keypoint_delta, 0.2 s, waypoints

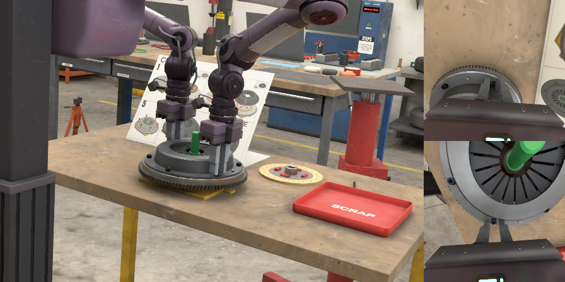R 52 423 1414, 0 100 0, 64 0 77, 20. L -67 424 1624, 0 100 0, 64 0 77, 20. Base. Camera 1296, 2 24 97, 100 -9 0

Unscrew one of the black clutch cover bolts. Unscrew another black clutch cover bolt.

R498501497489499516512499486 L503500500511499487489499516 B500500500
